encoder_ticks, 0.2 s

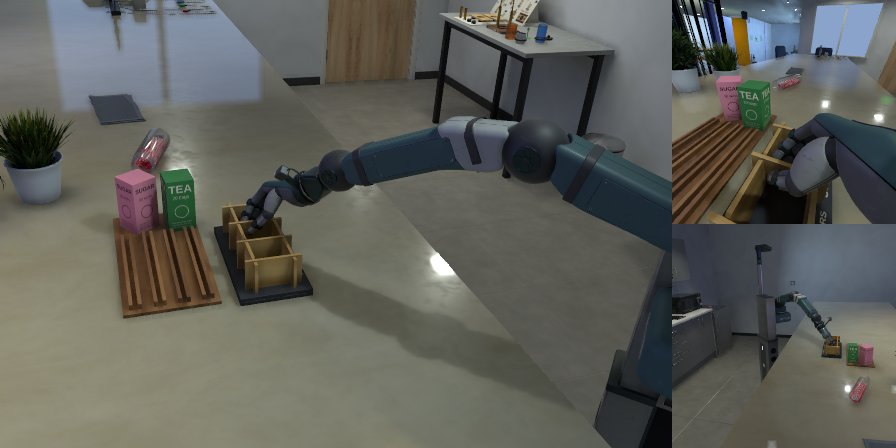R joints 93 67 50 13 53, 57 -837 1066, 46 -41 -79, -67 -74 0, 12, tips 15 33 124, 24 60 125, 6 60 125. Torso joints 763. Base. Camera 1008 -161 1712, -78 -40 -48, -48 88 5
3102,2806,2615,2192,2647,12,15,33,124,24,60,125,6,60,125,763,0,0,2048

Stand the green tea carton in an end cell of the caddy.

3102,2804,2615,2194,2647,14,15,32,124,24,61,125,6,61,125,763,0,0,2048
